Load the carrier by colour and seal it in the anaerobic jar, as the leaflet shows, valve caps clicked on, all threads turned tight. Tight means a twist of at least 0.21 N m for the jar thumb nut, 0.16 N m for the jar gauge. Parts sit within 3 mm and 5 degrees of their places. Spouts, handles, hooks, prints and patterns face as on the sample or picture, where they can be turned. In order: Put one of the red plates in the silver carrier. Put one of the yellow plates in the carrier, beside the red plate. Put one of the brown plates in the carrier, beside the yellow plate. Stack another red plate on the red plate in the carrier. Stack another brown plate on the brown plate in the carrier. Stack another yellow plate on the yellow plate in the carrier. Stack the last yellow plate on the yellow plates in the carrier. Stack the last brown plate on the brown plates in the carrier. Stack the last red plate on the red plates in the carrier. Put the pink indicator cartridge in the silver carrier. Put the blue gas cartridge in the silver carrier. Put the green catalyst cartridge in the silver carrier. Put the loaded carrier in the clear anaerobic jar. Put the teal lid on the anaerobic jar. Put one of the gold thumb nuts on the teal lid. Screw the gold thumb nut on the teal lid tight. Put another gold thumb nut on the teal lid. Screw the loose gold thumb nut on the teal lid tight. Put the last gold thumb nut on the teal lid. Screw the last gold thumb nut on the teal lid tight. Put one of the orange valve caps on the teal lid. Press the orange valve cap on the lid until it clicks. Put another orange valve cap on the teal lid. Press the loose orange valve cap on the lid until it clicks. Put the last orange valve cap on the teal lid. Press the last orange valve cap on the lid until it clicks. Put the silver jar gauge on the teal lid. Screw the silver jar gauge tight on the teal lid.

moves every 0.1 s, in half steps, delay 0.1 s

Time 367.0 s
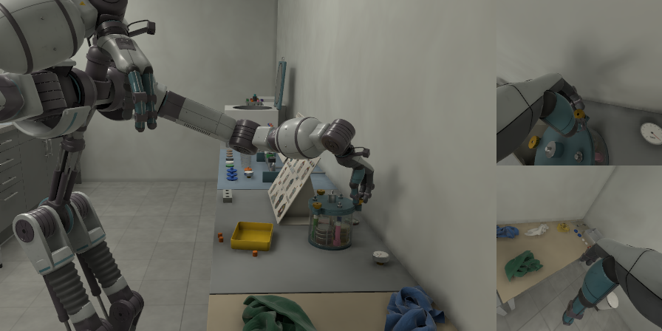C514 R443529474499600501552501414119t521486652i530630654m506630655e348516426 L594613598500600501418501442019t522462653i533423654m508422653e496573672

L498500504498614500500
L500498504498606500500t498488497e477474592
L500500504496598500500t498490497i499504499m500503499e484470572
L502498504496584500500t497491497i499503499
L502498504496566500500t498494498m500502499
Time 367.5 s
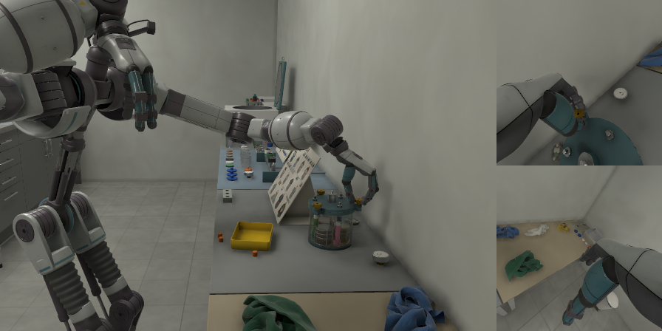C514 R443529474499600501552501414119t521486652i530630654m506630655e348516426 L593613599500600501405499531018t523461653i534423654m508422654e492567692

L502500502496520500500t499498500i500501500m500501500
L502498500498472500500t500501500i500501500m500500499
L502500500498430500500i500499500m500499500e499542464
L502500498500404500500t501501500m500499500
L500504498500388500500i500499500m500498501
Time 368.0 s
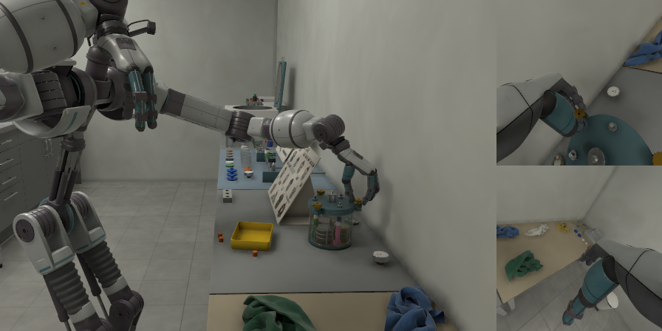C514 R443529474499600500552501414119t521486652i530630654m506630655e348516426 L593613599499600499402499518021t523463653i534421654m508422653e492573687

L502496496502384498500m500499500
L502500496502382500500
L502500496504384502500t498500500i500501500m501500501
L502500496504402502500t499498500i499500500m501499501
L502500496504426502500t500493499i499502500m500501500
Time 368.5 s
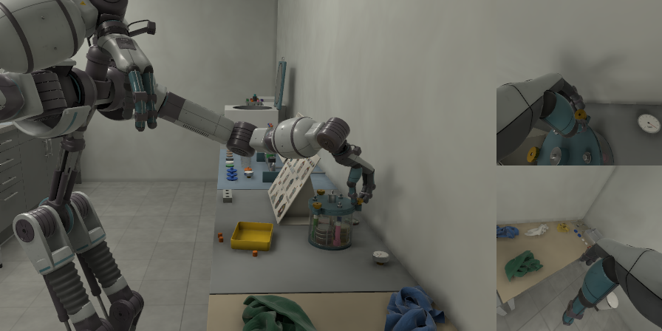C514 R443529474499600500552501414119t521486652i530630654m506630655e348516426 L594613599500600498433499426025t521465653i534421655m509420654e497577659

L500502498504474502500t501487497i499505499m500504498e509490463
L500500500504524500500t501484496i499507498m500505498
L500500504502570500500t501491498i500503499m500504499
L498498504500600500500i500503499m500504499e480502618
L498500504500616500500
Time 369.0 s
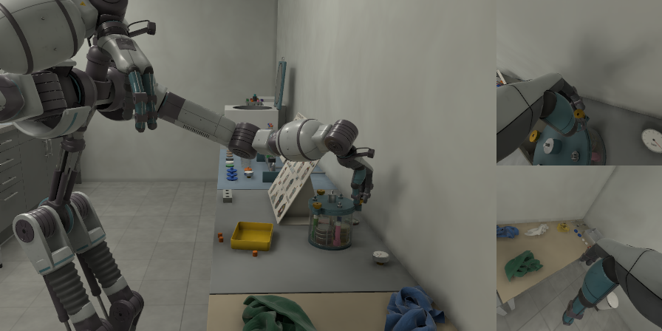C514 R443529474499600501552501414119t521486652i530630654m506630655e348516426 L594613598500600500426500432019t522462653i533424654m509421654e496576667

L498500504500620500500t500492498i500502500m500503499
L498500504498614500500t499493498i500501500m500502499e474484604
L500500504496606500500t498495499e481468590
L500500504496594500500t498496499m500501500
L500500504496578500500t498497499i500501500
